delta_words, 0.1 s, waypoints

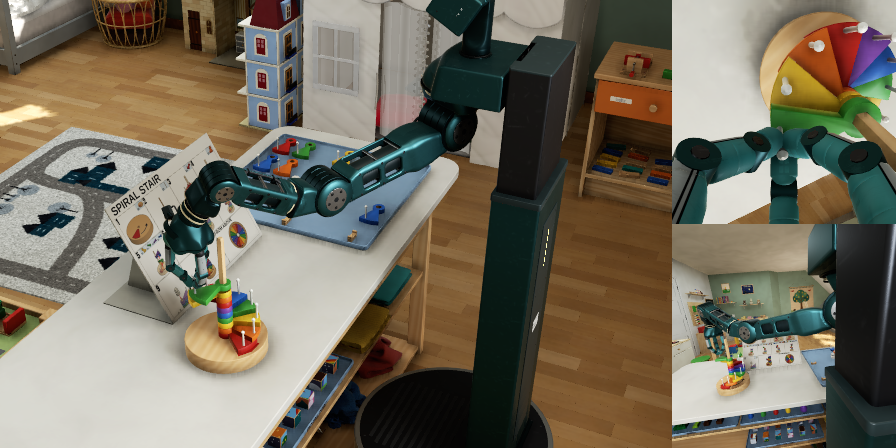R -279 1121 1609, 3 100 5, 100 -4 8, 0, tips 0 -9 152, 6 3 152, -6 3 152. Base. Camera 1327, 0 52 85, 100 -1 0

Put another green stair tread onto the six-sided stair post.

R down 8 near 2t500513493i489490492m513487489 B500500500
